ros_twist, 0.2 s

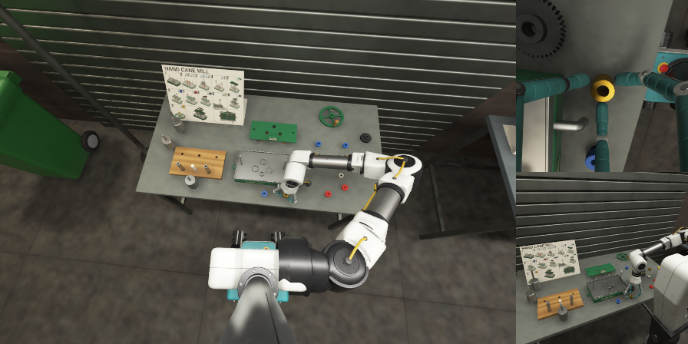R 348 -135 19, 0 0 -100, -90 44 0, 34, tips 0 -23 200, 20 12 200, -20 12 200. Base. Camera 34 -6 1143, 36 1 -93, 3 -100 0

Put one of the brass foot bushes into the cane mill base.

twist: {linear: {x: 0.000, y: 0.000, z: 0.000}, angular: {x: 0.00, y: 0.00, z: 0.00}}
gripper: {position: 0.025}
thumb: {thumb_x: 0.000, thumb_y: 0.015, thumb_z: 0.000}
index: {index_x: -0.012, index_y: -0.007, index_z: 0.000}
middle: {middle_x: 0.012, middle_y: -0.007, middle_z: 0.000}
cmd_vel: {linear: {x: 0.000, y: 0.000}, angular: {z: 0.00}}
